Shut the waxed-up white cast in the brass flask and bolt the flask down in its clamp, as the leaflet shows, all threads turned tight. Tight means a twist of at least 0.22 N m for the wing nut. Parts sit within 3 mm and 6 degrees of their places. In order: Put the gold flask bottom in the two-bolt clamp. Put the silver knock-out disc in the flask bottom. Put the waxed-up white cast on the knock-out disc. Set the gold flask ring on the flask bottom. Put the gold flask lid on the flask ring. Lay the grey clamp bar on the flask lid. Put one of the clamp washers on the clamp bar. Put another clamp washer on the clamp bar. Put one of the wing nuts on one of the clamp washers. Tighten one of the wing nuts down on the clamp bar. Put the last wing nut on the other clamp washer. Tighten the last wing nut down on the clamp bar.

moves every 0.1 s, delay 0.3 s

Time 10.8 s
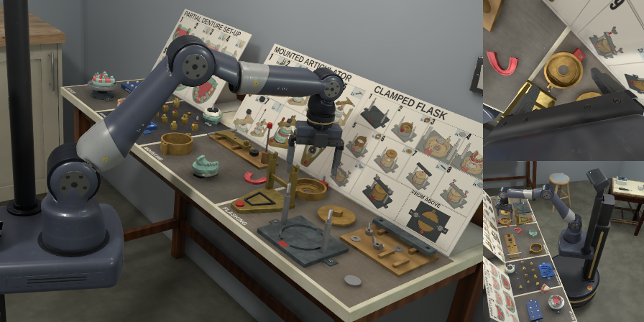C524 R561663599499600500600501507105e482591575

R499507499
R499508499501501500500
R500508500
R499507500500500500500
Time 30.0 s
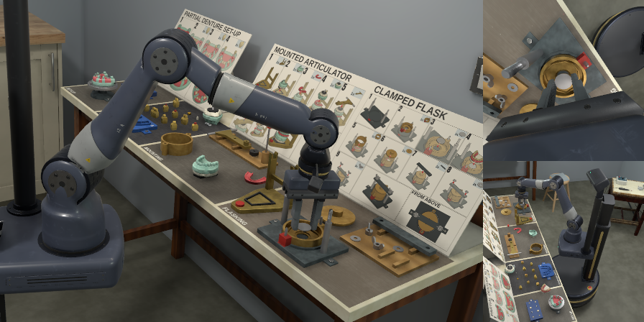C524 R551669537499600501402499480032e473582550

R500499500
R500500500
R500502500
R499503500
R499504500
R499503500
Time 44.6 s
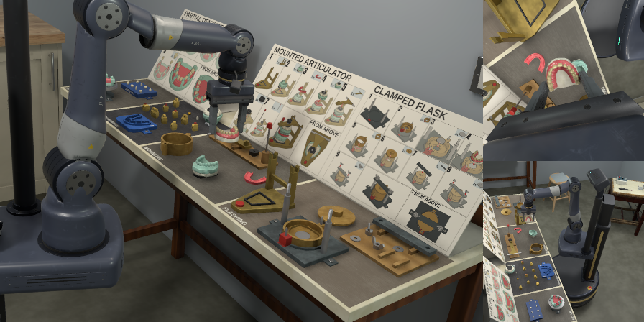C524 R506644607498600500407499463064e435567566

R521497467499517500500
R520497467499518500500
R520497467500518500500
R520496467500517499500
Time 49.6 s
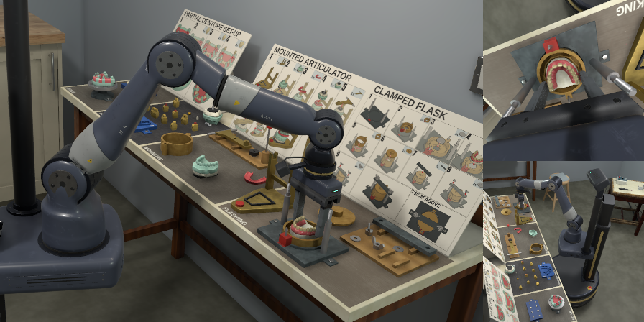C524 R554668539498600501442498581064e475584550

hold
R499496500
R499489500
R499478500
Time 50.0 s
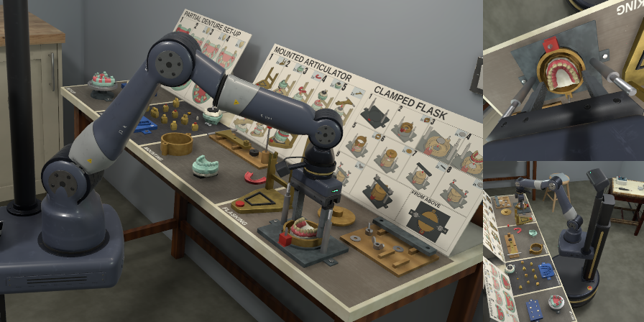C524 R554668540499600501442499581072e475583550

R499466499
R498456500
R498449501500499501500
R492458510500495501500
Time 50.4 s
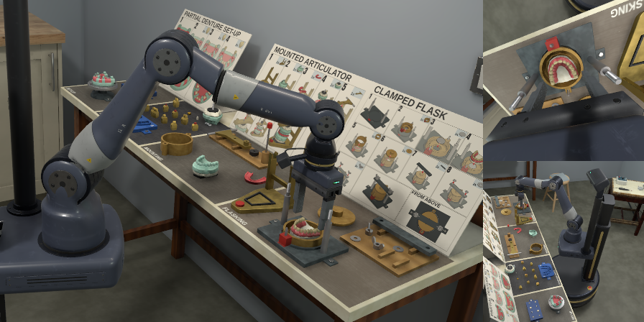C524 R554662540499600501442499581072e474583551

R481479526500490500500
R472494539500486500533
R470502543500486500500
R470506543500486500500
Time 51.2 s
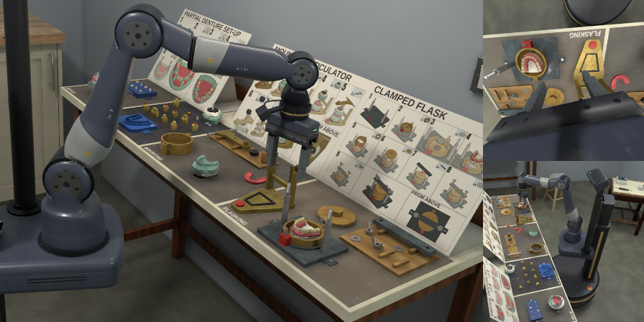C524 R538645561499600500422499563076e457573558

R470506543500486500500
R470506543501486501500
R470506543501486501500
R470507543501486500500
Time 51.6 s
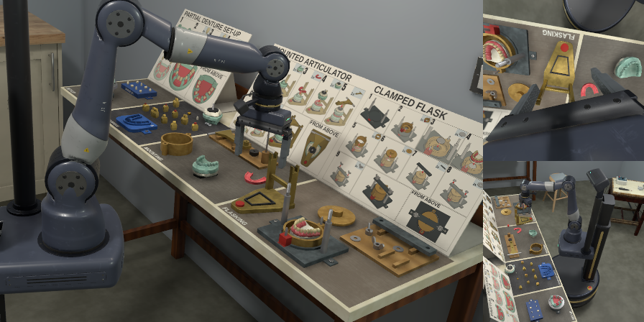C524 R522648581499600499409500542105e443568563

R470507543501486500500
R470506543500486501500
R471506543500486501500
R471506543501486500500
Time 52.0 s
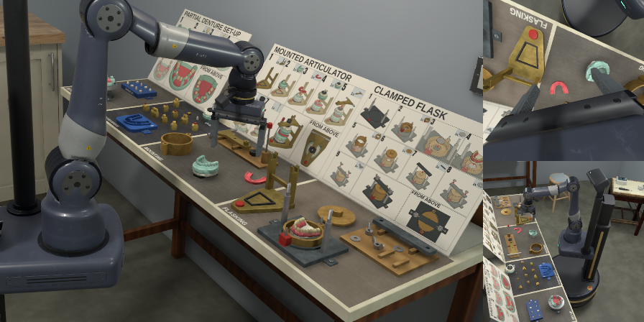C524 R510651597499600499403499525105e437567565

R470506543501486500500
R470506543501486500500
R471506543501486501500
R471506543501486501500
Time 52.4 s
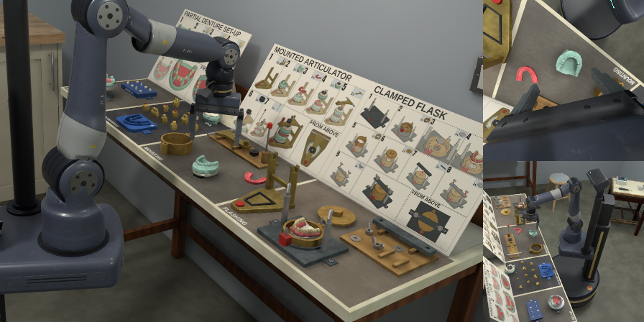C524 R496654616499600499400499503105e434567567

R471507544501486500500
R471507542500487500500
R473507540500487501500
R480508530501489501500
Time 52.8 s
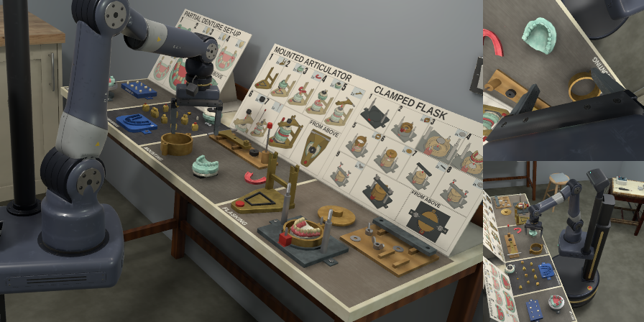C524 R482657634499600499402499481105e433567572

R490512515501494500500
R498511504501498500500
R500505500
hold
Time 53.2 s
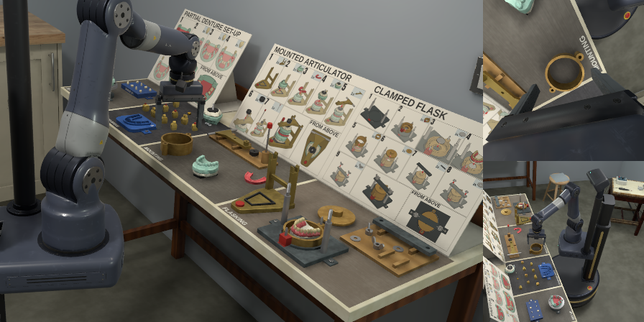C524 R471661649500600498407499464105e434569581

hold
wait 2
R501500498
hold
hold
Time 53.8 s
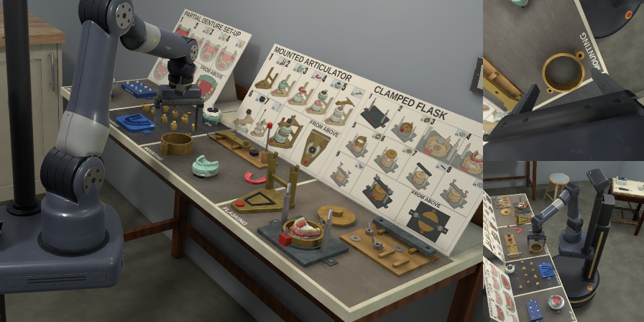C524 R471663649499600499407499464105e434570582

hold
R500502498
R500505498
R499507499
R499507499
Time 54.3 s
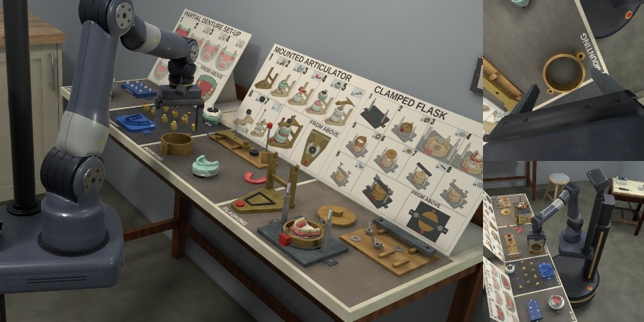C524 R471663649499600499407499464105e434570582

R500507499
R500508499
R500508499
R500508499
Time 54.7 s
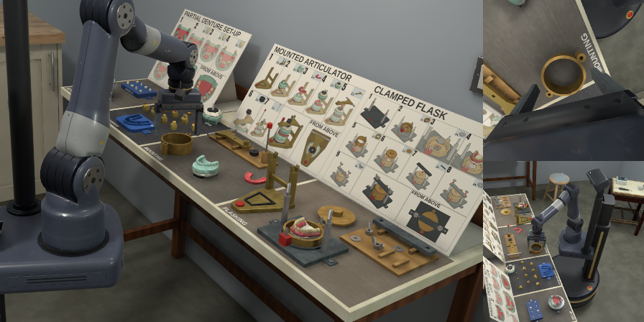C524 R471666648499600499407499464105e435570582

R500507499
R500507499
R500507499
R500506499
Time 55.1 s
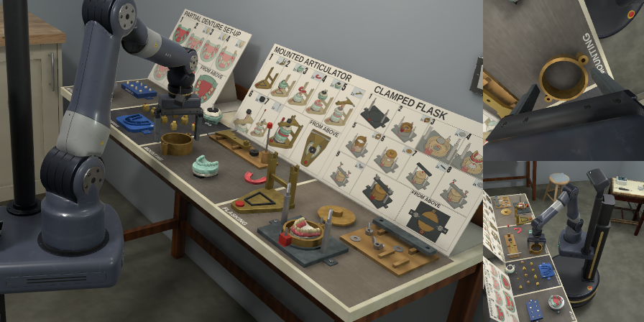C524 R471670648499600499407499464105e436570584

R500503499
hold
hold
R500500499500500500460
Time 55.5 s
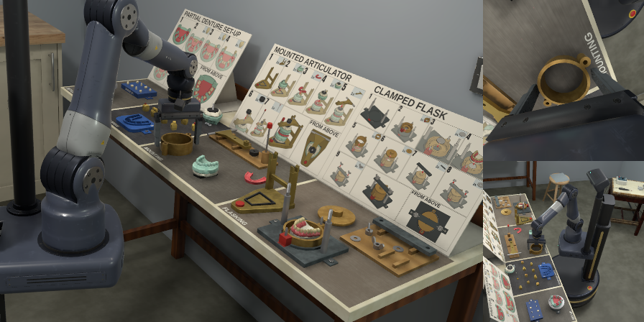C524 R471673648499600499407499464105e436571585

R500500499500500500460
R500499499500500500460
R500499499500500500460
R500499499500500500490
R500499499500500500490
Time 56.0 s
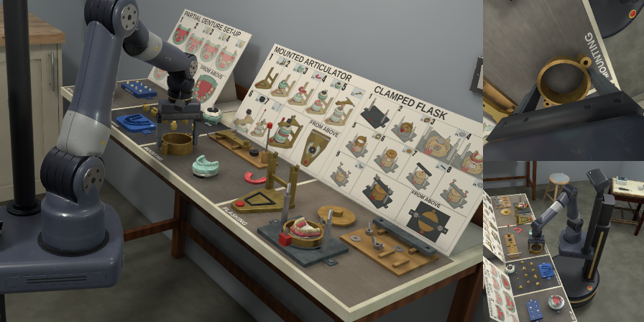C524 R471673648499600499407499464090e436571585

R500497499501500500490
R500495499
R500492499
R499491499
R499491499
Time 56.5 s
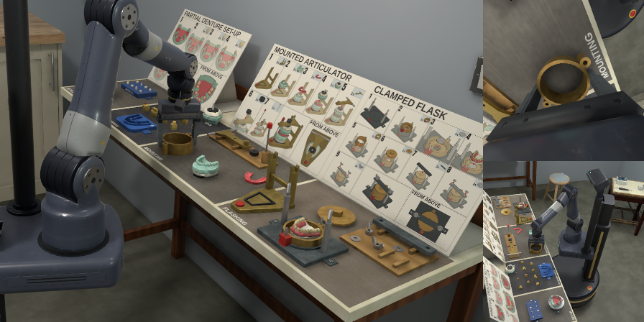C524 R471673648499600499407499464089e436571585

R500490499
R500489499
R500490499
R500491499
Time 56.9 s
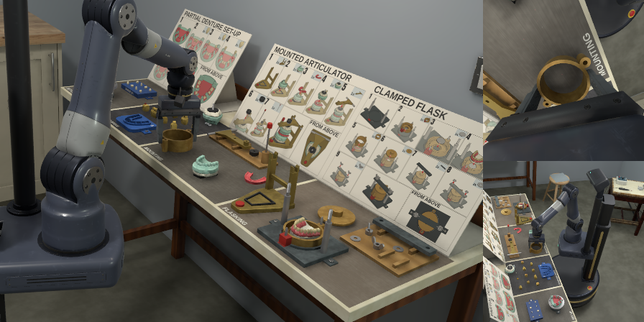C524 R471670648499600499407499464089e436570584

R500492499
R500494499
hold
hold
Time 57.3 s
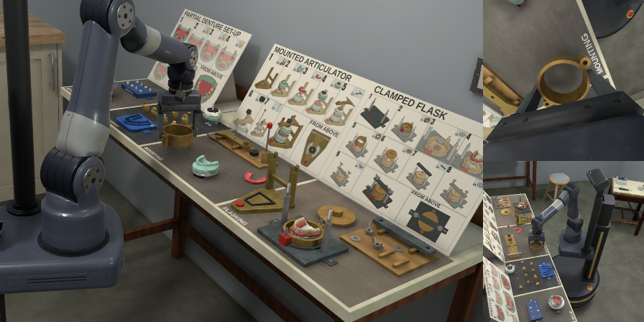C524 R471666648499600499407499464089e435570582

R500498499
hold
R500494499
R500487499
R502477495500501500500
R507468488500502500500
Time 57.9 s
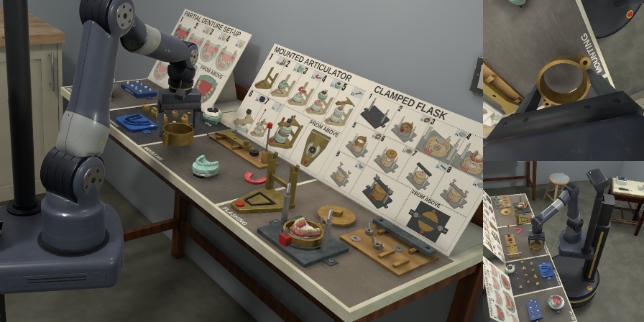C524 R471665648499600499407499464089e435570582

R514469477500503500500
R522477465500503500500
R527486457500503500500
R529490455499504500500
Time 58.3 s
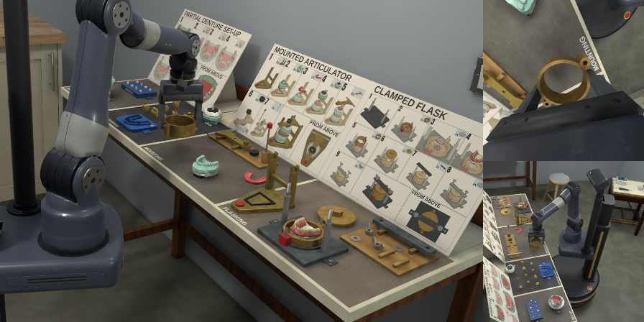C524 R473655645499600499406499466089e433568576

R529492455499504500500
R529492455499504500500
R529492454500504500500
R529492454500504499500
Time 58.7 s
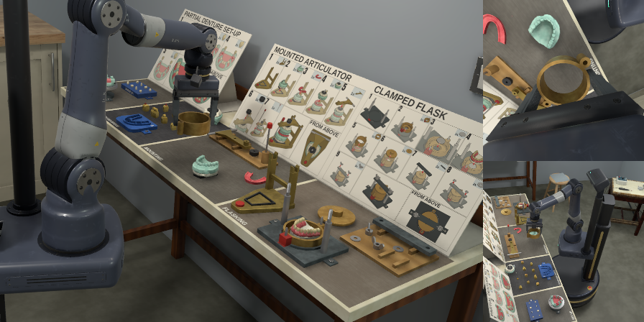C524 R484650630498600499405498470089e432567570

R529492455499503499500
R529491455499503500500
R529491455499504500500
R529492455499504500500
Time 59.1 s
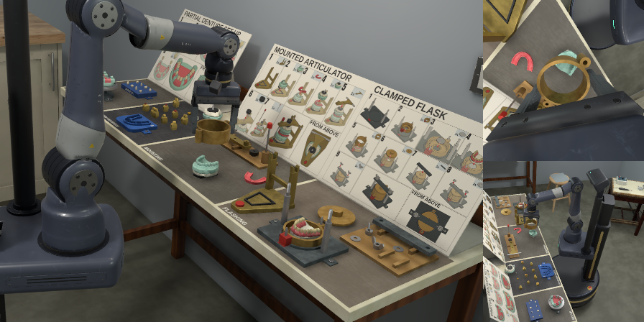C524 R498647612498600500403498476089e431566565

R529492455500503500500
R529492455500503500500
R529492454499504499500
R530492455499504499500
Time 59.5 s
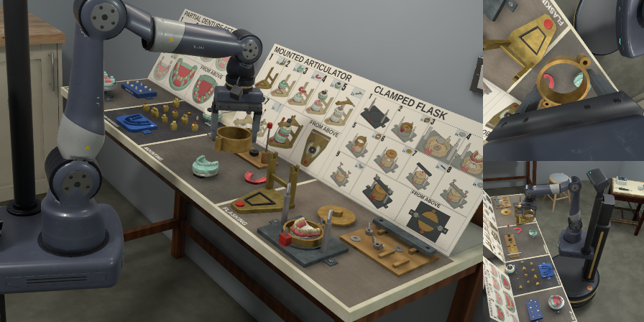C524 R511643593498600499402498481089e435567563

R529492455500504500500
R529492455500504500500
R529492455499504500500
R529492455499503500500
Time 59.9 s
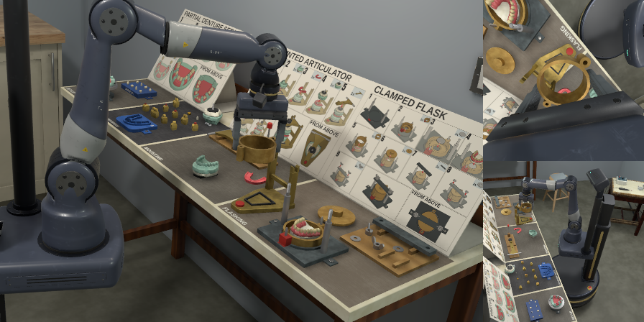C524 R527640572498600500401498487089e446569561

R528493456499503500500
R529495455500504499500
R525507460500504499500
R519524469
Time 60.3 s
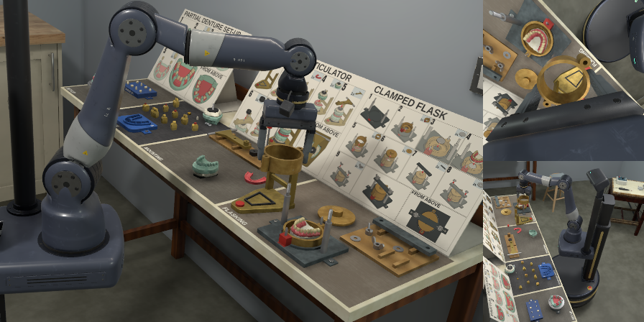C524 R539637556498600500400498492089e456572557

R512536481499501500500
R505542492
R500537499
R499526501
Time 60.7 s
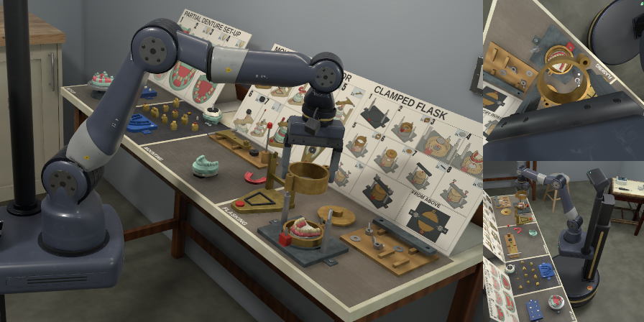C524 R551644538498600500400498497089e469580551

R499514501
hold
hold
hold
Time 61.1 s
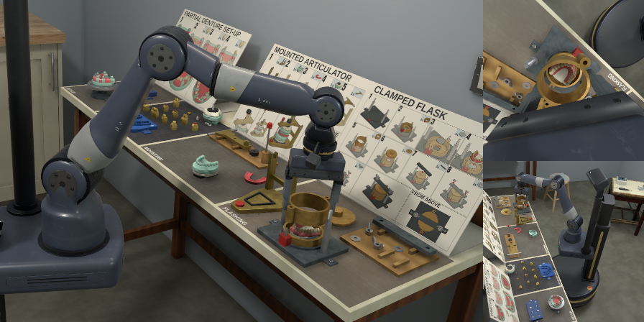C524 R552657537498600499400498497089e471581550

hold
hold
R498498501
hold
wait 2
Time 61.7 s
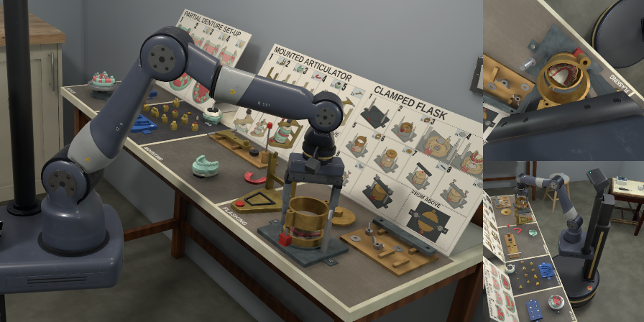C524 R552659537498600499400498497089e471581550

R499499500501500500500
R498500500
R498501500
R499502500
R499504500
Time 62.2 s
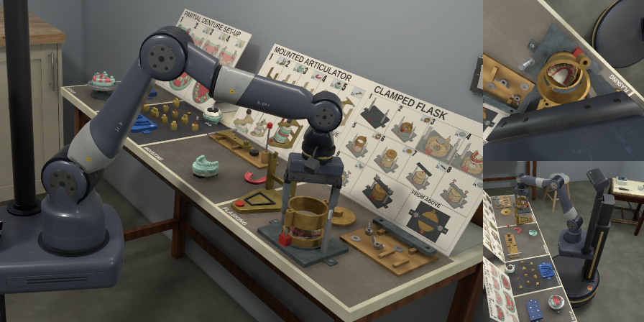C524 R552659538498600500400498497089e471581550

R499506500
R499506500
R499506500
R499505500
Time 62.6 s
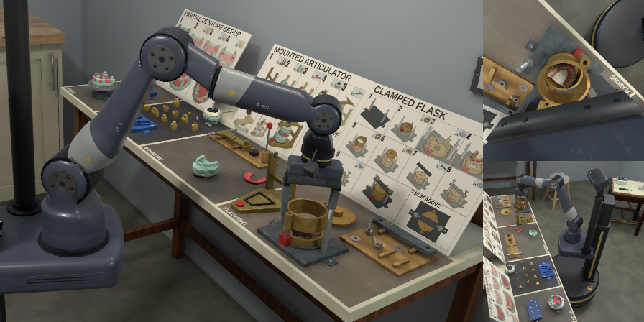C524 R552661538498600500400498497089e472581550

R499504500
R499502500
hold
hold
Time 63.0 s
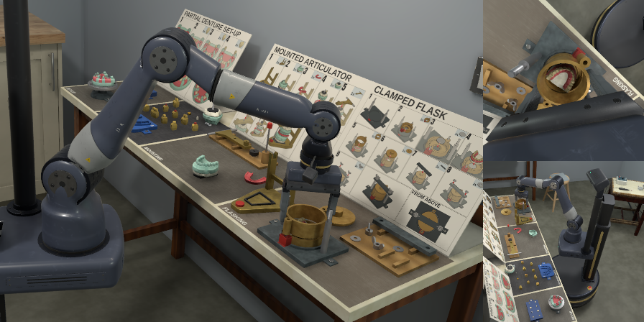C524 R552665538498600500400498497089e473582550

R499500500500500500512
hold
hold
hold
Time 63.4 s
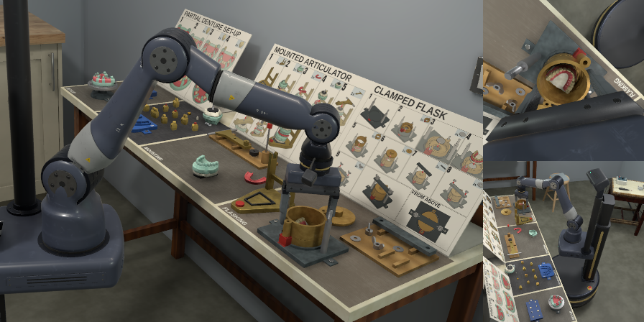C524 R552665538498600500400498497089e472582550

R499496500
R499489500
R499478500
R499467501
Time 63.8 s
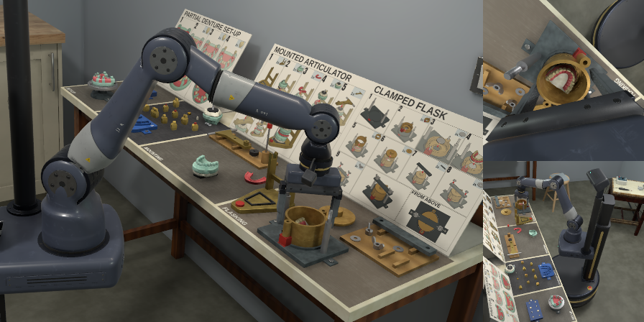C524 R551665538498600500400498497101e472582550

R499460508
R498458520
R497463532500499500500
R496473541
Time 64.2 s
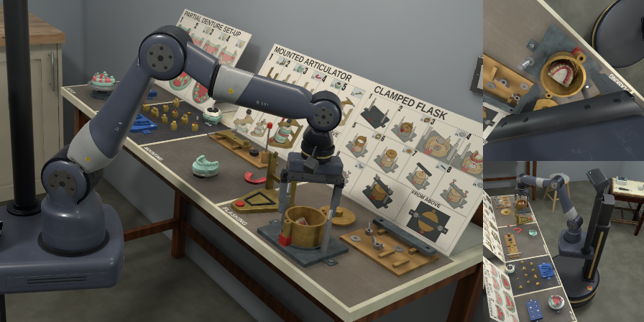C524 R551654538498600500400498497101e470580551

R496483547500500500460
R496492550500500500460
R496497551501499500460
R496499551501499500460
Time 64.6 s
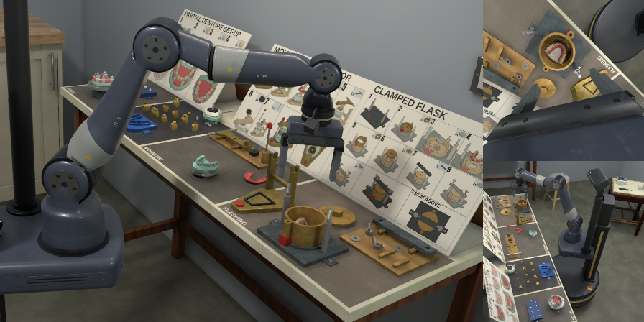C524 R550641551498600500400498496101e467578555

R495501551501500500466
R495502552
R496502551500499500500
R496502551
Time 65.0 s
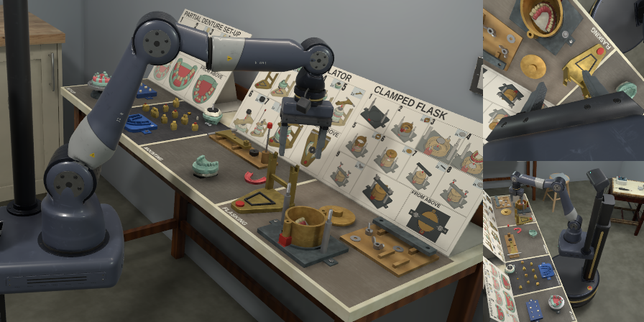C524 R547639573498600500400498495069e464577563

R496501550
R496501546
R497501537501499500500
R497500525
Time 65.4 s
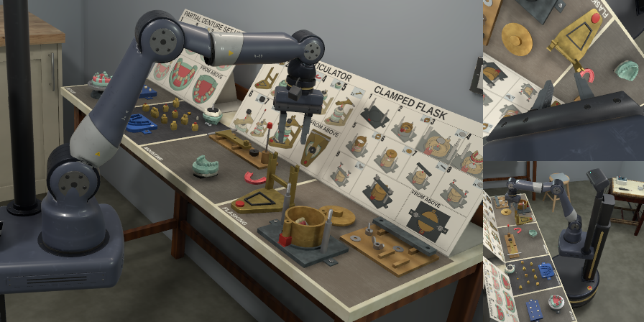C524 R545640595498600499400498495044e465578571

R498500514
R499499506
hold
R499499499
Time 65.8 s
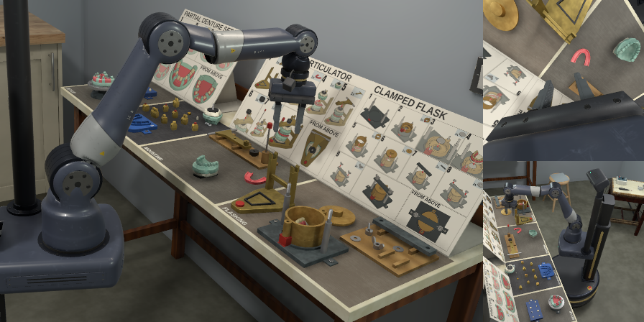C524 R543641612498600499400498494044e466580578

hold
B501497500
B505488500
B510476500
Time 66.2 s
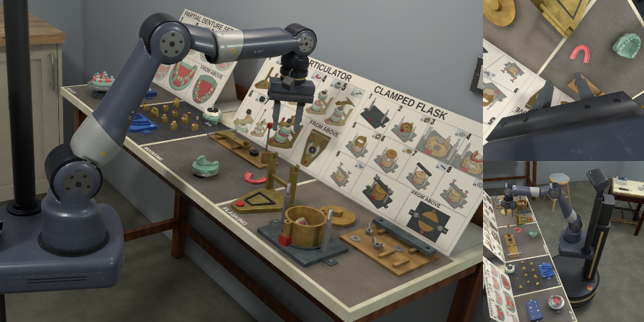C524 R543641613498600500400498494044e467580579

B515464500
B519454500
B521447500
B522444500
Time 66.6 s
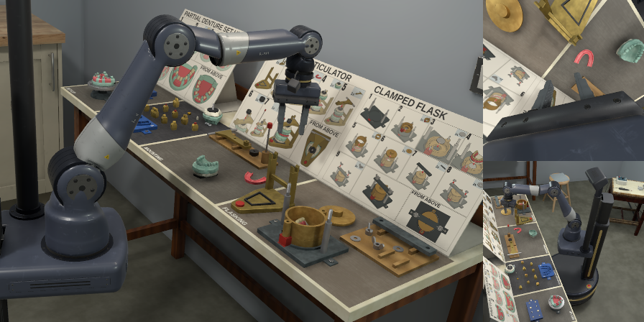C524 R548641605498600500400498494044e473580570

B523443500
B522447500
B519453500
B515462500
